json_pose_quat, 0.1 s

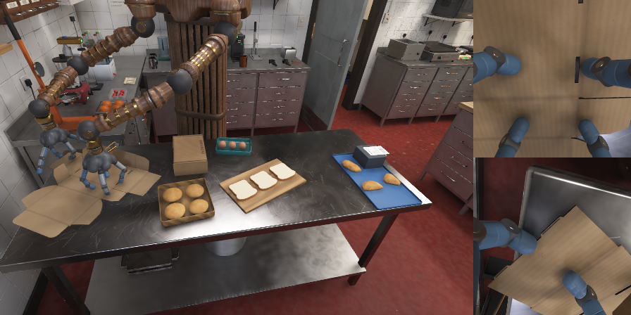R 663 -449 886, 1 13 -99, 6 99 13, 49, tips 0 -37 164, 146 0 157, 0 32 163, -146 0 157. L 776 -113 899, 0 0 -100, -63 78 0, 97, tips 0 59 177, 62 1 177, 0 -58 177, -64 1 177. Base. Camera 1481 675 1723, -78 -19 -59, -27 96 4
{"right": {"position": [0.663, -0.449, 0.886], "rotation": [0.002, 0.032, 0.997, 0.065], "gripper": 0.049, "thumb": [0.000, -0.037, 0.164], "index": [0.146, 0.000, 0.157], "middle": [0.000, 0.032, 0.163], "ring": [-0.146, 0.000, 0.157]}, "left": {"position": [0.776, -0.113, 0.899], "rotation": [0.001, -0.334, 0.942, -0.002], "gripper": 0.097, "thumb": [0.000, 0.059, 0.177], "index": [0.062, 0.001, 0.177], "middle": [0.000, -0.058, 0.177], "ring": [-0.064, 0.001, 0.177]}, "base": [0.000, 0.000, 0.000]}

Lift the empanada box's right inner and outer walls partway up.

{"right": {"position": [0.664, -0.445, 0.887], "rotation": [0.001, 0.033, 0.994, 0.102], "gripper": 0.035, "thumb": [0.000, -0.031, 0.163]}, "left": {"position": [0.773, -0.113, 0.881], "rotation": [0.001, -0.335, 0.942, -0.001], "gripper": 0.107, "thumb": [0.000, 0.063, 0.179], "index": [0.063, 0.000, 0.178], "middle": [0.000, -0.063, 0.178], "ring": [-0.063, 0.000, 0.178]}}
